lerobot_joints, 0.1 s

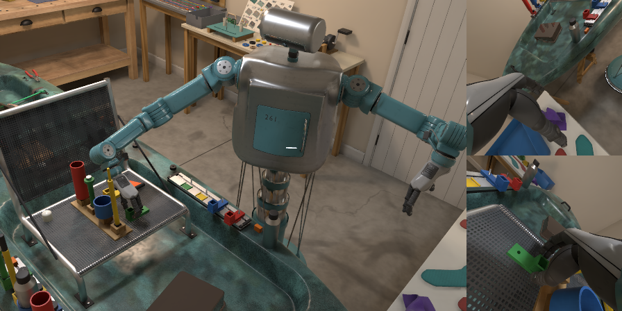R joints 44 50 -26 51 94 -77 -81, 505 -448 44, 3 4 -100, 50 87 5, 43, tips 15 18 125, 24 75 126, 7 75 125. L joints 57 69 -26 90 85 -101 -26, 431 460 264, -23 20 -95, -73 61 31, 96, tips 15 12 123, 21 -106 124, 4 -106 125. Torso joints 376. Base. Camera 1565 93 1066, -82 -15 -55, -22 97 6
{"right_j1.pos": 44.5, "right_j2.pos": 49.6, "right_j3.pos": -26.4, "right_j4.pos": 51.1, "right_j5.pos": 93.5, "right_j6.pos": -77.4, "right_j7.pos": -80.8, "right_grip.pos": 44, "right_thumb_x.pos": 15.3, "right_thumb_y.pos": 17.7, "right_thumb_z.pos": 124.7, "right_index_x.pos": 23.6, "right_index_y.pos": 75.2, "right_index_z.pos": 125.8, "right_middle_x.pos": 6.6, "right_middle_y.pos": 75.4, "right_middle_z.pos": 125.4, "left_j1.pos": 57.3, "left_j2.pos": 68.6, "left_j3.pos": -25.9, "left_j4.pos": 90.4, "left_j5.pos": 85.1, "left_j6.pos": -101.1, "left_j7.pos": -26.1, "left_grip.pos": 100, "left_thumb_x.pos": 15.2, "left_thumb_y.pos": 12.0, "left_thumb_z.pos": 123.1, "left_index_x.pos": 21.2, "left_index_y.pos": -105.7, "left_index_z.pos": 124.2, "left_middle_x.pos": 4.1, "left_middle_y.pos": -106.2, "left_middle_z.pos": 125.3, "t1.pos": 376.3, "forward.pos": 0.0, "left.pos": 0.0, "turn_left.pos": 0.0}

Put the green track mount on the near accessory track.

{"right_j1.pos": 44.5, "right_j2.pos": 49.6, "right_j3.pos": -26.4, "right_j4.pos": 51.1, "right_j5.pos": 93.5, "right_j6.pos": -77.4, "right_j7.pos": -80.8, "right_grip.pos": 33, "right_thumb_x.pos": 15.2, "right_thumb_y.pos": 23.9, "right_thumb_z.pos": 124.7, "right_index_x.pos": 23.6, "right_index_y.pos": 69.2, "right_index_z.pos": 125.8, "right_middle_x.pos": 6.7, "right_middle_y.pos": 71.1, "right_middle_z.pos": 125.5, "left_j1.pos": 57.3, "left_j2.pos": 68.6, "left_j3.pos": -25.9, "left_j4.pos": 90.4, "left_j5.pos": 85.1, "left_j6.pos": -101.1, "left_j7.pos": -26.1, "left_grip.pos": 100, "left_thumb_x.pos": 15.2, "left_thumb_y.pos": 12.0, "left_thumb_z.pos": 123.1, "left_index_x.pos": 21.2, "left_index_y.pos": -105.7, "left_index_z.pos": 124.2, "left_middle_x.pos": 4.1, "left_middle_y.pos": -106.2, "left_middle_z.pos": 125.3, "t1.pos": 376.3, "forward.pos": 0.0, "left.pos": -0.1, "turn_left.pos": 0.0}
